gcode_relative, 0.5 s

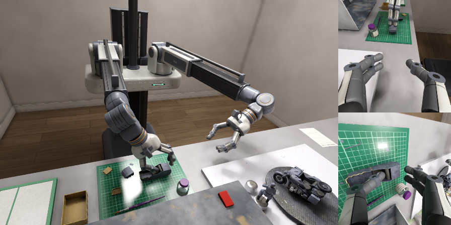R 749 -52 48, 8 55 -83, 0 84 55, 41, tips 0 -30 146, 12 29 147, -12 29 147. L 728 170 88, 4 -80 -60, -100 -4 -1, 50, tips 0 34 146, 12 -33 147, -12 -33 147. Camera 1161 -237 545, -78 35 -53, 35 93 10

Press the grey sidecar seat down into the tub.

T1 G91 G1 X-0.2 Y-0.2 Z-6.5 A0.0 B0.0 C0.0 S41.6
T2 G91 G1 X0.0 Y0.0 Z0.0 A0.0 B0.0 C0.0 S49.8
